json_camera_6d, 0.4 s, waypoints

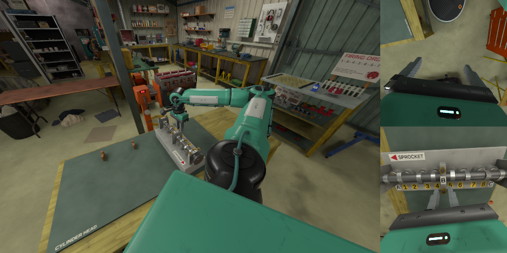R -62 11 765, 0 78 62, -68 -46 57, 22. L -419 208 -119, 0 79 62, 17 61 -77, 110. Base. Head -66 38. Camera 665, 0 -78 -62
{"right": {"position": [-0.062, 0.011, 0.765], "rotation": [-0.734, 0.420, -0.534, -0.679, -0.457, 0.574], "gripper": 0.022}, "left": {"position": [-0.419, 0.208, -0.119], "rotation": [0.985, -0.111, 0.134, 0.173, 0.608, -0.775], "gripper": 0.110}, "base": [0.000, 0.000, 0.000], "head": [-1.144, 0.668]}

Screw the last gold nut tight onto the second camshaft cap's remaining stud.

{"right": {"position": [-0.062, 0.011, 0.765], "rotation": [0.094, 0.615, -0.783, -0.996, 0.054, -0.077], "gripper": 0.022}, "left": {"position": [-0.419, 0.208, -0.119], "rotation": [0.985, -0.111, 0.134, 0.173, 0.608, -0.775], "gripper": 0.110}, "base": [0.000, 0.000, 0.000], "head": [-1.142, 0.668]}
